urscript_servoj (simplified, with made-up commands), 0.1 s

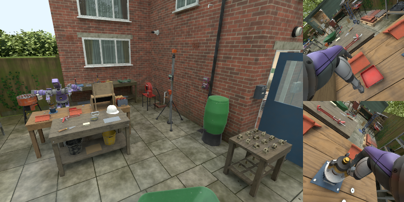R joints 149 53 -105 127 70 -76 77, 500 -152 978, 0 -1 -100, 100 -1 0, 10, tips 24 37 122, 23 60 125, 5 63 125, -10 41 57. L joints 134 64 -65 114 81 -96 48, 499 254 1097, 0 0 -100, -100 0 0, 72, tips 15 12 123, 15 -106 124, 6 -44 74, -10 -40 66. Torso joints 335. Base. Camera 4046 596 2097, -86 39 -34, 41 91 1
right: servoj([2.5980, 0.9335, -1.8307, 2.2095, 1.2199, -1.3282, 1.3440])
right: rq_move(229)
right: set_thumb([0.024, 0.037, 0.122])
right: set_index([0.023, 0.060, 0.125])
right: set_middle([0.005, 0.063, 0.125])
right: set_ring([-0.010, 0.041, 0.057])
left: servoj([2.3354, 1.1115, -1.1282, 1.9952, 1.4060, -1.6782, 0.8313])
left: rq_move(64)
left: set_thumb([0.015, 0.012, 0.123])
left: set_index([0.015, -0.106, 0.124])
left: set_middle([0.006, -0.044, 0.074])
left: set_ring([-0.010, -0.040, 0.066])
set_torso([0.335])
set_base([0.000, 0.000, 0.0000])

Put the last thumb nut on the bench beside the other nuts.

right: servoj([2.6010, 0.9954, -1.7989, 2.1977, 1.2837, -1.2492, 1.1267])
right: rq_move(253)
right: set_thumb([0.009, 0.050, 0.117])
right: set_index([0.022, 0.053, 0.122])
right: set_middle([0.005, 0.053, 0.120])
right: set_ring([-0.010, 0.042, 0.057])
left: servoj([2.3365, 1.1100, -1.1284, 1.9977, 1.4056, -1.6808, 0.8343])
left: set_index([0.016, -0.106, 0.124])
set_base([0.000, 0.000, -0.0006])
